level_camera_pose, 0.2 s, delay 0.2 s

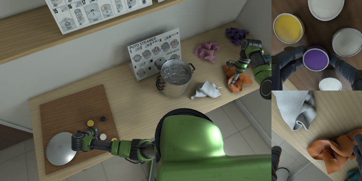R 613 950 563, 1 100 7, 21 -7 97, 126, tips 0 -75 146, 12 74 147, -12 74 147. L -334 1097 164, -3 100 -8, 31 9 95, 36, tips 0 27 145, 12 -26 146, -12 -25 146. Base. Camera 1131, -4 90 43, 100 5 0
R653738391501600507521493597126t500500500i500500500m500500500 L417774291497600492531509595036t500500500i500500500m500500500 B500500500

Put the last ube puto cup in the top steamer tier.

L417770291497600492531509595019t500487497i500509498m500510498
